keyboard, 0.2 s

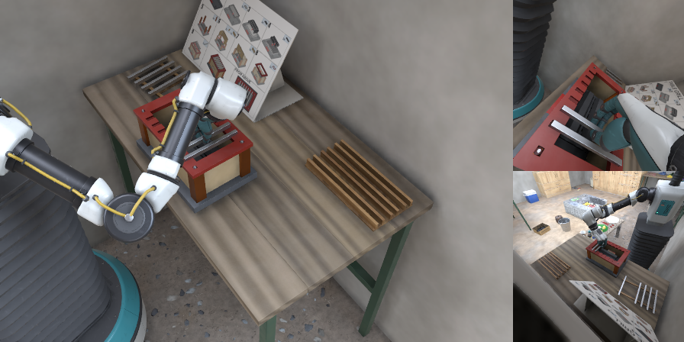R -131 919 911, 2 100 4, -59 -2 81, 5, tips 15 36 124, 24 56 125, 7 56 125, -10 43 55, -22 42 51. Base. Camera 1071, 0 76 65, 100 0 0

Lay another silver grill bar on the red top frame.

> f2 x5
